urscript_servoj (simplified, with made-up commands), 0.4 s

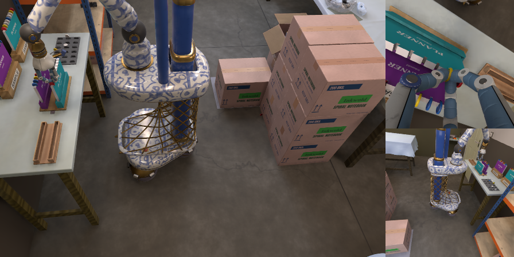R joints -2 22 19 114 -10 46 -62, 445 129 922, -1 -1 -100, 2 100 -1, 0, tips 0 -9 145, 4 4 145, -5 5 144. Torso joints 513. Base. Camera -14 1177 1915, -12 -58 -80, -99 13 6
servoj([-0.0431, 0.3808, 0.3347, 1.9885, -0.1707, 0.8116, -1.0788])
rq_move(255)
set_thumb([0.000, -0.009, 0.145])
set_index([0.004, 0.004, 0.145])
set_middle([-0.005, 0.005, 0.144])
set_torso([0.513])
set_base([0.000, 0.000, 0.0000])

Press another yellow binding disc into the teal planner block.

servoj([-0.0503, 0.4068, 0.3279, 1.9931, -0.1838, 0.7851, -1.0681])
rq_move(186)
set_thumb([0.000, 0.020, 0.123])
set_index([-0.027, -0.016, 0.111])
set_middle([0.027, -0.016, 0.111])
set_torso([0.512])
set_base([0.000, 0.000, -0.0003])
